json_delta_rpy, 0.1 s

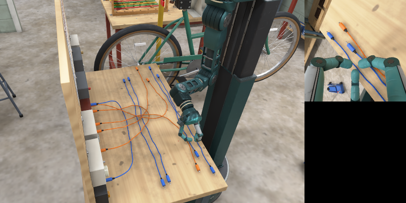R 273 269 41, -2 54 -84, 3 -84 -54, 16, tips 0 -16 136, 14 8 136, -14 8 136. Base. Camera 796 858 938, -33 -67 -66, -91 41 5

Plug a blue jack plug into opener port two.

{"arm": {"position": {"x": 1.7, "y": 5.5, "z": -2.7}, "rotation": {"roll": 0.0, "pitch": 0.0, "yaw": -1.0}}}
